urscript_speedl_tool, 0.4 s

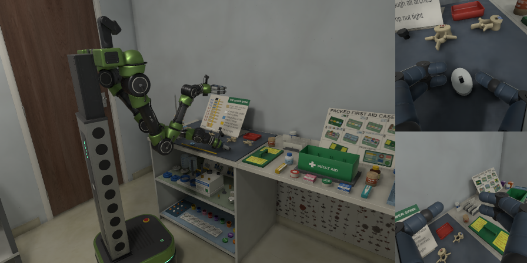R 146 279 1622, 99 8 15, 14 7 -99, 54, tips 0 -36 134, 12 35 135, -12 35 135. L 156 681 1682, 61 47 64, 63 20 -75, 42, tips 0 30 129, 12 -29 131, -12 -29 131. Base. Camera 1507, -2 32 95, 100 6 0

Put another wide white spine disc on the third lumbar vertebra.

speedl(in_tool([0.000, 0.000, 0.000, 0.00, 0.00, 0.00]), a=5) # right
rq_move(145) # right
set_thumb([0.000, 0.000, 0.000]) # right
set_index([0.000, 0.000, 0.000]) # right
set_middle([0.000, 0.000, 0.000]) # right
speedl(in_tool([-0.005, 0.003, 0.010, 0.00, 0.00, 0.00]), a=5) # left
rq_move(170) # left
set_thumb([0.000, 0.000, 0.000]) # left
set_index([0.000, 0.000, 0.000]) # left
set_middle([0.000, 0.000, 0.000]) # left
set_base([0.000, 0.000, 0.000])
